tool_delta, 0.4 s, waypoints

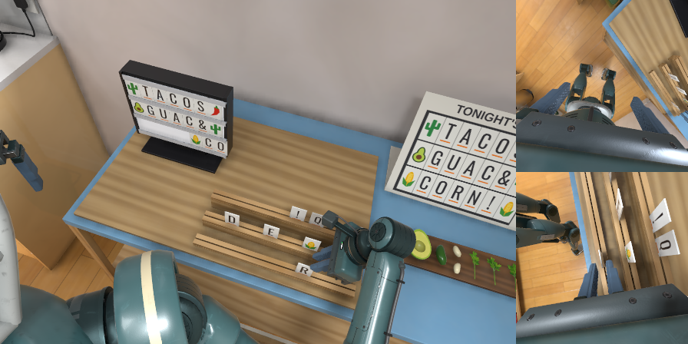R 181 720 301, -43 89 14, 30 -1 95, 16. L -369 452 288, 0 100 0, 95 0 30, 110. Base. Camera 832, 5 80 60, 100 -7 0

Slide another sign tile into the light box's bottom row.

R486498526501501500500 B500500500
